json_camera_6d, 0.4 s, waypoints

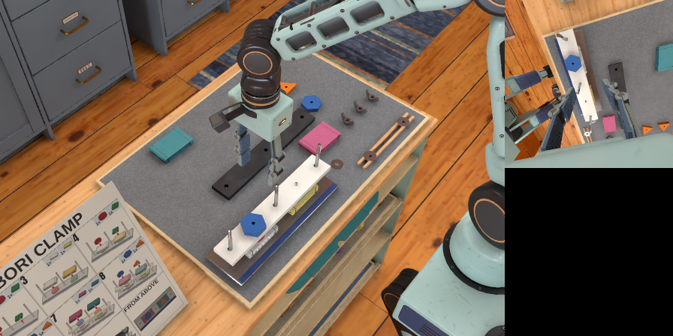R 12 -6 1112, -1 62 78, -76 -52 40, 59. Base. Camera 1064, 0 -62 -79
{"arm": {"position": [0.012, -0.006, 1.112], "rotation": [-0.653, 0.591, -0.475, -0.758, -0.516, 0.400], "gripper": 0.059}, "base": [0.000, 0.000, 0.000]}

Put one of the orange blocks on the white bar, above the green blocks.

{"arm": {"position": [0.037, -0.109, 1.222], "rotation": [-0.635, 0.608, -0.477, -0.773, -0.503, 0.387], "gripper": 0.059}, "base": [0.000, 0.000, 0.000]}
